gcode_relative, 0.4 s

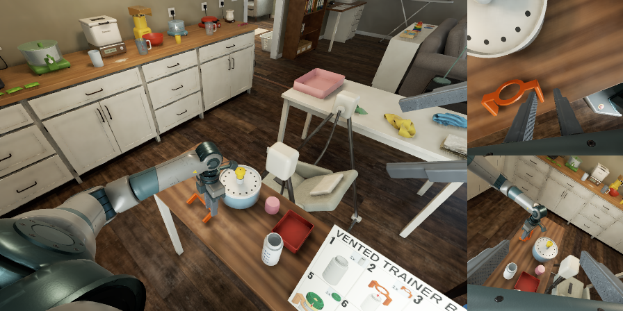R 505 -38 594, 13 80 -58, 96 5 28, 128. L 499 369 88, -6 0 -100, -45 -89 3, 30. Base. Camera 127 44 808, 63 38 -68, 52 -85 0

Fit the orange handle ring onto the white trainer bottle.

T2 G91 G1 X-2.0 Y11.5 Z-6.1 A2.2 B3.2 C4.9 S30.4
